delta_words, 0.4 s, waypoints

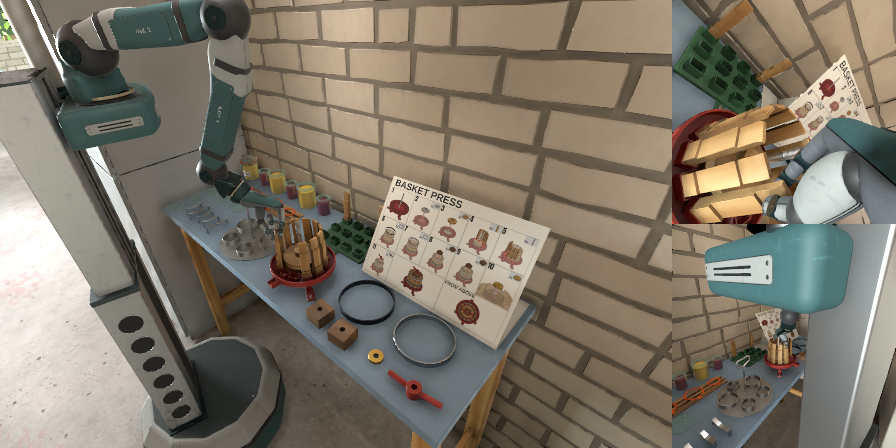R -205 546 797, 14 94 -32, 97 -7 23, 0, tips 15 37 124, 16 56 126, 6 44 63. Base. Camera 1535, -4 55 84, 100 7 0

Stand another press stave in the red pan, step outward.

R left 2 down 9 near 3 tipaway 0t500502500i500498500m500501500
